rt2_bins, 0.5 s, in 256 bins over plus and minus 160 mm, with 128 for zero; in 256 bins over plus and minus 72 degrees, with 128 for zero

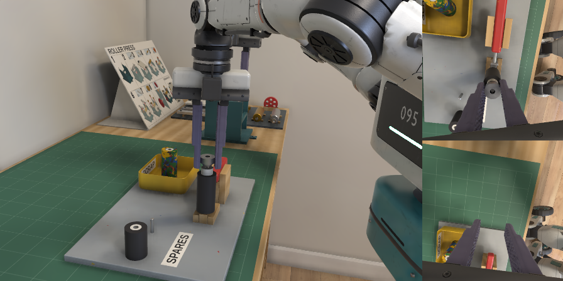R 382 -410 199, 0 0 -100, -97 23 0, 44. L 437 -119 132, 0 0 -100, -100 -2 0, 26. Camera 450 551 393, -3 -95 -31, -100 1 4

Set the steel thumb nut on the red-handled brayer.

0 128 128 128 128 128 128 168 128 129 128 128 128 88 223
